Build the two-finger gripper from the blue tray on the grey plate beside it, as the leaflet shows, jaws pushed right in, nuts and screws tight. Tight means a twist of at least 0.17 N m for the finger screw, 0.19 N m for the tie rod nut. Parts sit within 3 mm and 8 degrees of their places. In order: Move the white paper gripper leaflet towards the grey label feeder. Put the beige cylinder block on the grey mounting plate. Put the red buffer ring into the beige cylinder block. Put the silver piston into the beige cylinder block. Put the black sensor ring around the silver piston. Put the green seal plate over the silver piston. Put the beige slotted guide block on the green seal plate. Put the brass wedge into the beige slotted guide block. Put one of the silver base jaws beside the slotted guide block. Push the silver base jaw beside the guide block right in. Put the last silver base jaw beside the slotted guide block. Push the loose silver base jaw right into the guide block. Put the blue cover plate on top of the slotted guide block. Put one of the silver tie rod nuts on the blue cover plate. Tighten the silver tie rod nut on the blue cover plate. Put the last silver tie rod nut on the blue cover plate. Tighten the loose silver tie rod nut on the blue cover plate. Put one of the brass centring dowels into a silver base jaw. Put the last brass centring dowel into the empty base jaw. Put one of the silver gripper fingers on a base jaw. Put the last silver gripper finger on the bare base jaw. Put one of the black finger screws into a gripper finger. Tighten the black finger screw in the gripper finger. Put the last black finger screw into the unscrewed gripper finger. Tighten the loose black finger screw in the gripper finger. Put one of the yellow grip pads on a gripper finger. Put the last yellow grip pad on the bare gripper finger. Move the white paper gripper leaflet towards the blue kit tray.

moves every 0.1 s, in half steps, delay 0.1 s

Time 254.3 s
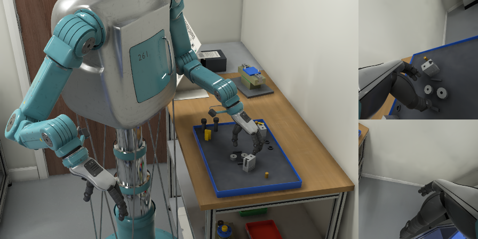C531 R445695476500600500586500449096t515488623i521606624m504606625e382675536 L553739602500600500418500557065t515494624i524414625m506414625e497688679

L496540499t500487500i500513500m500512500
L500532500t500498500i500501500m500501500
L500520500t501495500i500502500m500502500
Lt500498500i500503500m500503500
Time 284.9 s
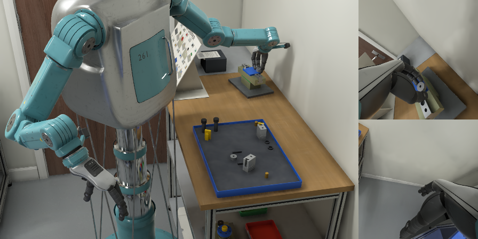C531 R445695476500600500586500449096t515488623i521606624m504606625e382675536 L585729748500600500532500405028t515474625i524432625m506431626e525666700

hold
L500500498500504500500t500494500i500503501m500505500
L500500498500508500500
L500500500500516500500i500505500m500506500e479508514
L500500500500530500500t500497499i500502499m500502499
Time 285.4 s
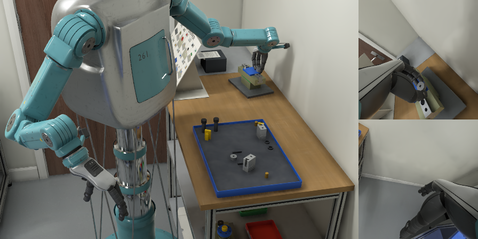C531 R445695476500600500586500449096t515488623i521606624m504606625e382675536 L585729748500600500528500404020t515470625i524434626m506435626e523667701

L500500500500566500500t501489496i499505498m500505497
L500500500498600500500t502482493i499508497m500507496
L500500502498616500500t502480493i499509497m500509496
L500498502500616500500t503472488i498514495m499514494e411476570
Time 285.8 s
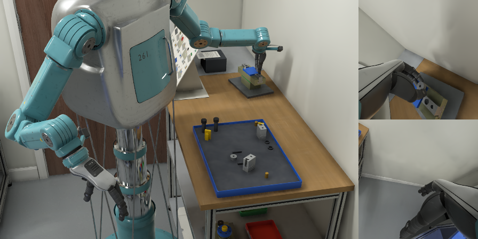C531 R445695476500600500586500449096t515488623i521606624m504606625e382675536 L585729748499600500474499404017t516467624i524436625m506436625e505670711

L500498500500612500500t503468485i498516494m499515493
L502498500498606500500t503469486
L502498500496594497500t502470487i497515495
L502498500498578498500t503472487i497514495m500514494
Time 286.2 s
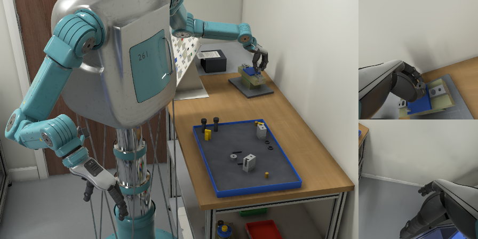C531 R445695476500600500586500449096t515488623i521606624m504606625e382675536 L585729748499600500413499451015t516467623i525437625m505437624e495660724

L502498500498568500500t503474489i497512496m500512495
L502498502500564500500t502476491i498511497m501511496
L502498502500566500500t502478491m501510496
L502498500498568500500t501479492i499511497
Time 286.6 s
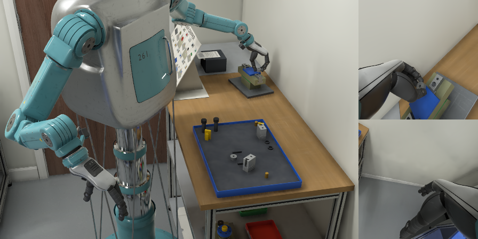C531 R445695476500600500586500449096t515488623i521606624m504606625e382675536 L585729749499600500400499494016t516467624i523436625m505437624e498655727

L504500499498568500500t500480493i499510497m500509497
L503498496498552500500t499482493m500508497
Li498508497
Lt499483494i498507498m500507497
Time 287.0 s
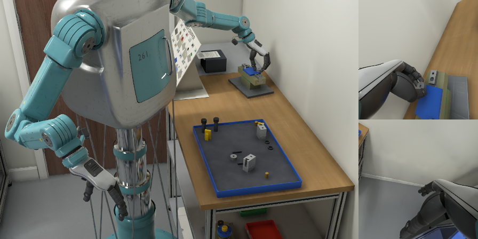C531 R445695476500600500586500449096t515488623i521606624m504606625e382675536 L585729749500600500408500539016t516468624i524437625m507437625e512654722

L502498498500502500500
Lt500479492i499509497m499508496
Lm499509496
L502498498498496500500t500485495i499507498m500506498
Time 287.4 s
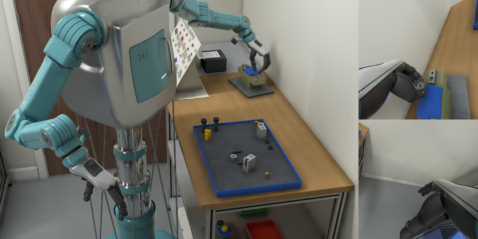C531 R445695476500600500586500449096t515488623i521606624m504606625e382675536 L585729749500600500409500540016t516468624i524437625m506437625e512654721

L502498498500484500500t500496499i499502500m501502500
L502498498500470500500t500501500i499499500m501499500
L500500498500452502500t500501500i499498500m500498500
L500500498500438502500t500501500i500497500m500498500
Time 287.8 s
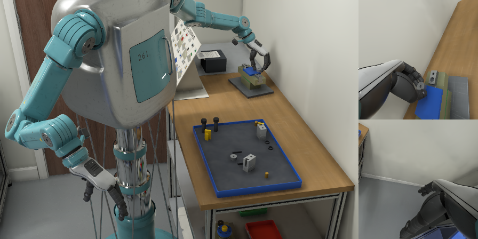C531 R445695476500600500586500449096t515488623i521606624m504606625e382675536 L585729749500600500403499526020t515471624i524436625m507436625e504655724

L499502496498432500500t501501500i500497500m500497500e447508512
L499500494498432498500t501501500e456530494
L500500498500428498500i500499500
L502500500500426500500t500502500
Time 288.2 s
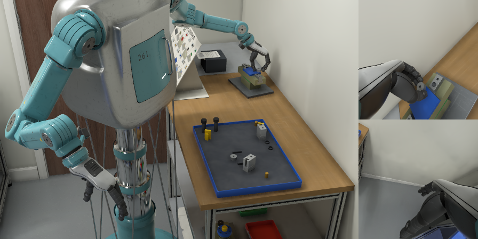C531 R445695476500600500586500449096t515488623i521606624m504606625e382675536 L585729748499600500401499484024t516472624i524433625m507433625e497657725

L502500500500420500500
L500500500502402500500m500499500
L500500500502386500500t500501500
L502500500502380500500
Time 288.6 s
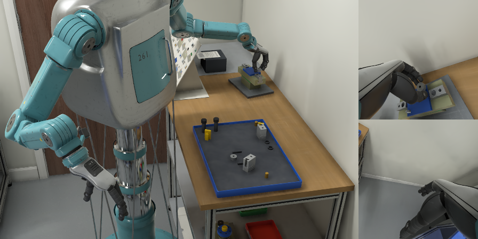C531 R445695476500600500586500449096t515488623i521606624m504606625e382675536 L585729748499600499428499431026t516473624i524432625m507432625e497667718

L502500500502380500500
L500502500502384502500
L498500498502398502500
L498498498502440502500
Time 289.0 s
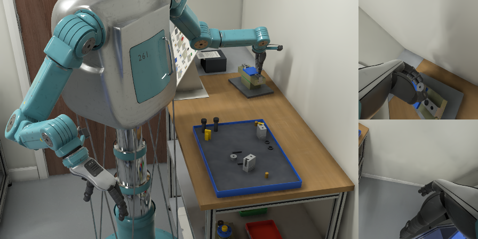C531 R445695476500600500586500449096t515488623i521606624m504606625e382675536 L586729748501600499514499401027t516474624i524432625m507432625e522668701

Lt499501500
L496502499500496502500i500499500
L498500500
hold
